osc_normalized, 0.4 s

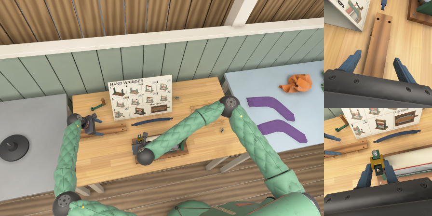R 617 328 230, 62 -4 -78, -6 -100 0, 30. L 825 545 66, -4 -59 -80, -100 6 0, 82. Base. Camera 222 437 1462, 42 -21 -89, -27 -96 10

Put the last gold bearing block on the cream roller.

[0.000, 0.002, -0.152, 0.000, 0.000, 0.000, 0.72, 0.000, 0.000, 0.000, 0.000, 0.000, 0.000, -0.48, 0.000, 0.000, 0.000]
